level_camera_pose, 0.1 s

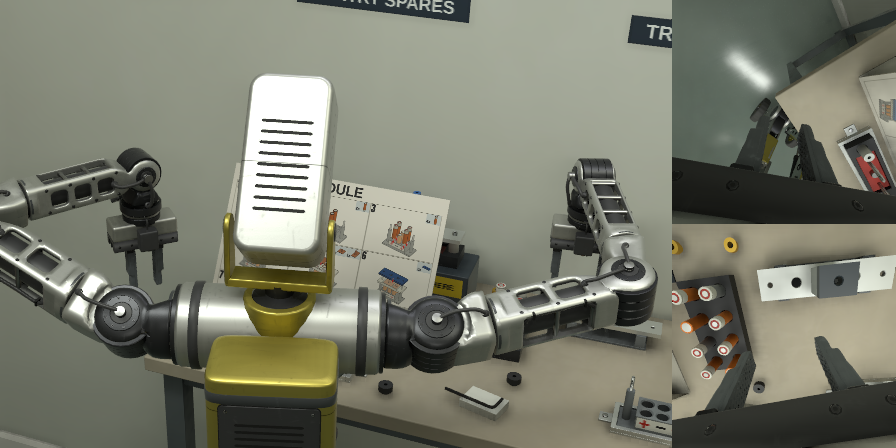R 455 938 1607, -1 100 0, 98 1 -19, 66. L -309 927 1565, 0 100 0, 91 0 43, 32. Base. Camera 1078, 1 46 89, 100 -3 0
R614735652499600500598501481066 L423732641500600500591500543032 B500500500

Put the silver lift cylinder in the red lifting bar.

R624735657500600501597500474066
